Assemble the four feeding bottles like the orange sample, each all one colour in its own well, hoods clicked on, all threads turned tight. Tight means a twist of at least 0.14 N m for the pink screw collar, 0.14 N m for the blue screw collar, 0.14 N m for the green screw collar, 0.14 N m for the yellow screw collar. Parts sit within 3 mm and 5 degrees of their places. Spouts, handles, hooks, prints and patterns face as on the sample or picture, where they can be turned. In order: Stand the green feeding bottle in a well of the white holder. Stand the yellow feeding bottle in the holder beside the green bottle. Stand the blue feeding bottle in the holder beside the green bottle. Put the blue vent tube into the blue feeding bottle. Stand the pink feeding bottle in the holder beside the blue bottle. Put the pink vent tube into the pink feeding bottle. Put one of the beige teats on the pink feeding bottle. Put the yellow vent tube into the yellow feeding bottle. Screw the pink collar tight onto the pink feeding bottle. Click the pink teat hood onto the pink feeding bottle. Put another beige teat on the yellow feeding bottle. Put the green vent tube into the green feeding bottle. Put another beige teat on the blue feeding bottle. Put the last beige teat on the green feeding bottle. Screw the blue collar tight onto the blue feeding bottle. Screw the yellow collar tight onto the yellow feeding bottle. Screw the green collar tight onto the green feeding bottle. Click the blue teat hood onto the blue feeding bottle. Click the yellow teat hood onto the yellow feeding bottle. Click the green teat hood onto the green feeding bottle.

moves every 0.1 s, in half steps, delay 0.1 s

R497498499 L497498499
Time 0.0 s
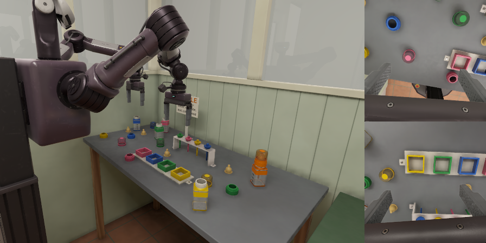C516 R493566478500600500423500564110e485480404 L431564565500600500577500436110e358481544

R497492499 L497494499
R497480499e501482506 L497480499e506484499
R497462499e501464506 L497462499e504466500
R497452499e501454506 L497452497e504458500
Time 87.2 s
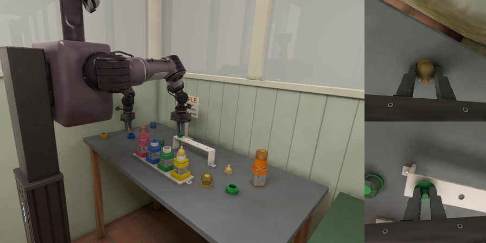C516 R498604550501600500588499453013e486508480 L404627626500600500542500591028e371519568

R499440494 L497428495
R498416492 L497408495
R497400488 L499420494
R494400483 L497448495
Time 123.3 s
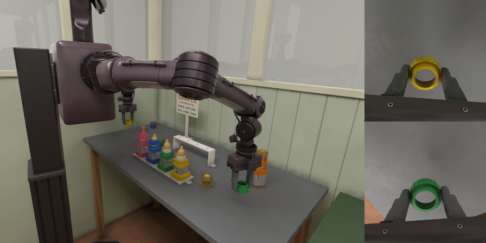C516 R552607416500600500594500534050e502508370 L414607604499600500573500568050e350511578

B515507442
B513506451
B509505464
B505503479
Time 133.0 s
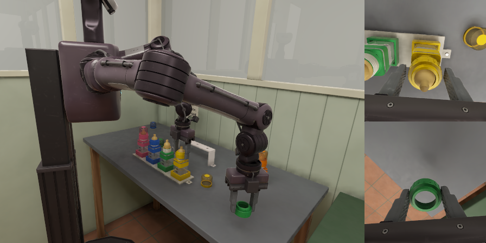C516 R546607389500600500599500513050e486508356 L500602471500600500574500433061e470487524

L496498502500396500500
L498498501500396500500
L498500501500396500500
L498500501500394500500
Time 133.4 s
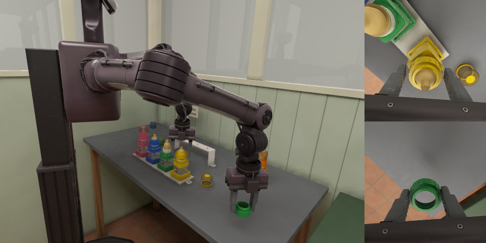C516 R546607389500600500599500513050e486508356 L500602471500600500600500506061e472494530

L496498502500394500500
L496498502500394500500
L496498502500396500500
L498498501502396499500e502514499
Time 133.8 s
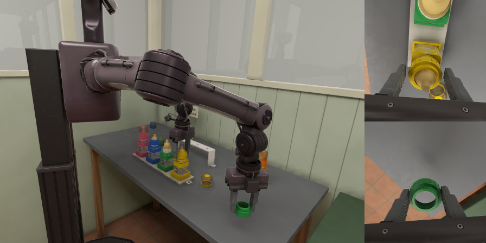C516 R546607389500600500599500513050e486508356 L499602471500600500564500576061e472502533

L498500501502396499500e501498493
L498498501500396500500e500494496
L496498502500394500500e501504497
L496498502500394500500e501502497
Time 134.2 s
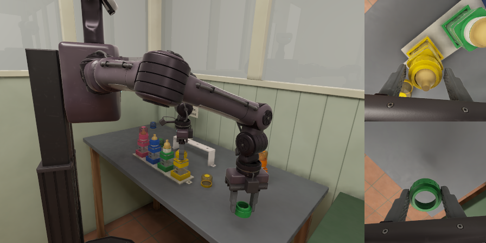C516 R546607389500600500599500513050e486508356 L500601471500600500490500600061e472503534

L496500502500396500500e501498493
L498498501500396500500e501504497
L498498501500394500500e501502497
L496498502502394499500e501502497
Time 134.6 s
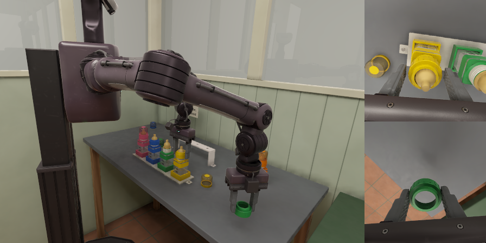C516 R546607389500600500599500513050e486508356 L500602471499600500422500562061e472504534

L496498502502396499500e501496493
L496498500500396500500e501504497
L498498501500398500500e501502497
L498500501500414500500e501502497
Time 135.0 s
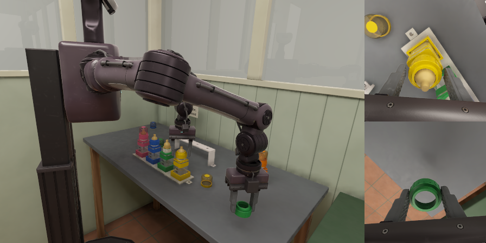C516 R546607389500600500599500513050e486508356 L499601471499600500401499487061e472504534

L498498501499436498483
L496498502500466500500
L496498502500490500500
hold
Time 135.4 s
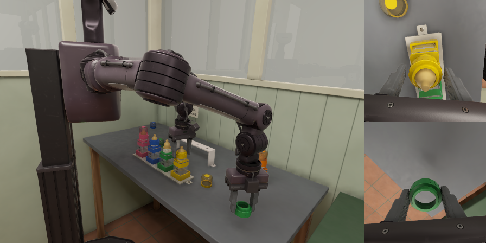C516 R546607389500600500599500513050e486508356 L500601471500600500414500450055e472505535

hold
hold
L496500502500500500493
L496500502500500500504
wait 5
L498500501500524500500
L498500501500554500500
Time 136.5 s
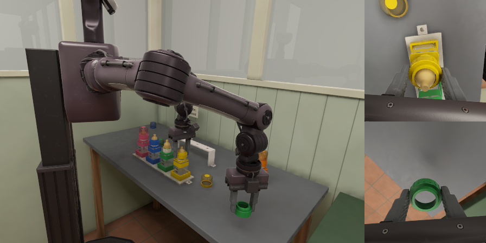C516 R546607389500600500599500513050e486508356 L499601471500600500414500450049e472505534

L496500502500582500500e500472485
L496500502500602500500
L496500502500612500500
L496500502500616500500
